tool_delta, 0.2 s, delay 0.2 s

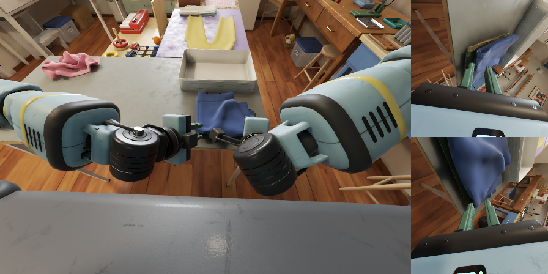R 130 343 218, 20 69 70, 3 -72 70, 24. L -23 344 223, 46 64 62, 3 -71 71, 24. Base. Camera 425, 0 86 51, 100 0 0

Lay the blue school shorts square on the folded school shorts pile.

R499502491501501499500 L500502496501500500500 B500500500
